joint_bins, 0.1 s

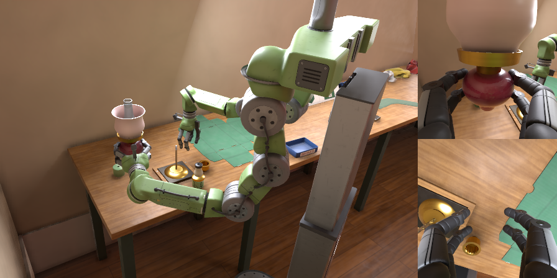R joints 2 16 46 27 146 108 -130, 597 -215 84, -1 1 -100, 6 -100 -1, 60, tips 19 -38 147, 18 38 146, -18 38 147, -18 -38 146. L joints 23 -14 28 81 108 -73 26, 594 173 263, 78 -63 0, -63 -78 0, 71, tips 19 45 147, 18 -43 146, -18 -41 147, -18 43 147. Torso joints 783. Base. Camera -204 954 972, 44 -74 -52, -84 -53 5

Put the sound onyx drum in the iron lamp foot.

128 129 127 128 128 128 128 123 128 128 128 128 128 128 128 128 128 128 128 128 128 128 128 128 128 128 128 115 128 128 128 128 128 128 128 128 128 128 128 128 128 128 128 128
